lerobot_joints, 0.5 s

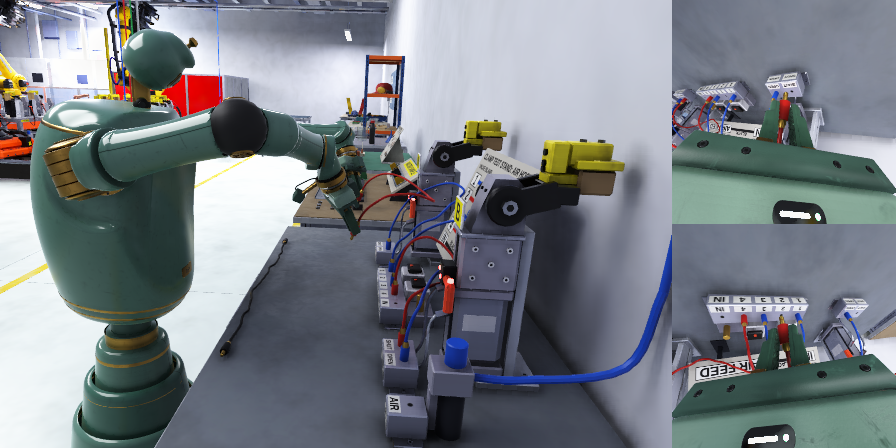R joints 115 15 -109 93 103 -61 77, 552 26 190, 38 30 -87, -39 91 14, 14. L joints 106 69 -99 77 139 -80 -5, 562 423 190, 31 -41 -86, 56 81 -18, 14. Torso joints 324. Base. Camera 559 -1049 494, -4 96 -27, 100 5 3
{"right_j1.pos": 115.2, "right_j2.pos": 15.3, "right_j3.pos": -109.2, "right_j4.pos": 93.2, "right_j5.pos": 103.0, "right_j6.pos": -61.4, "right_j7.pos": 77.3, "right_grip.pos": 13, "left_j1.pos": 105.7, "left_j2.pos": 68.6, "left_j3.pos": -98.7, "left_j4.pos": 77.3, "left_j5.pos": 138.6, "left_j6.pos": -80.2, "left_j7.pos": -5.1, "left_grip.pos": 13, "t1.pos": 323.8, "forward.pos": 0.0, "left.pos": 0.0, "turn_left.pos": 0.0}

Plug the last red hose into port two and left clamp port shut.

{"right_j1.pos": 103.8, "right_j2.pos": 4.2, "right_j3.pos": -114.4, "right_j4.pos": 77.3, "right_j5.pos": 71.3, "right_j6.pos": -50.0, "right_j7.pos": 85.0, "right_grip.pos": 0, "left_j1.pos": 92.8, "left_j2.pos": 61.8, "left_j3.pos": -97.7, "left_j4.pos": 75.8, "left_j5.pos": 126.9, "left_j6.pos": -46.0, "left_j7.pos": -23.0, "left_grip.pos": 0, "t1.pos": 322.7, "forward.pos": 0.0, "left.pos": 0.0, "turn_left.pos": 0.0}
